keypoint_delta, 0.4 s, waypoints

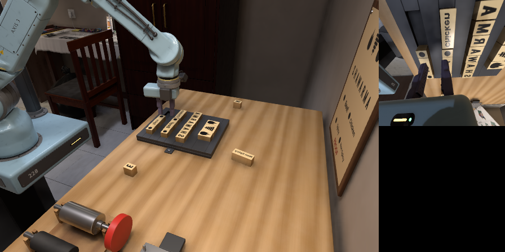R -65 382 690, 0 100 -1, 97 -1 -24, 28. Base. Camera 449, -1 54 84, 100 1 0

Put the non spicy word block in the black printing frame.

R577501438509498452508498501 B500500500
